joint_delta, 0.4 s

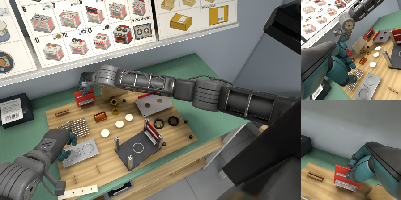R joints 59 -5 -65 46 23 -46 70, 709 115 118, 10 37 -92, 99 -11 7, 0, tips 15 39 124, 24 54 126, 6 54 125, -10 41 60. L joints 25 91 -46 132 68 -22 9, 435 251 210, 20 -17 -96, -74 62 -26, 15, tips 15 -32 124, 24 -62 125, 7 -62 125, -10 -40 66. Torso joints 539. Base. Camera 113 222 798, 48 -39 -79, -55 -83 9

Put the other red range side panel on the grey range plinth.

R507579445671513421576499t500503499i500498499m500499499r500500500 L499499499500497501501501t500500500i500501500m500500500r500500500 T501 B500500500
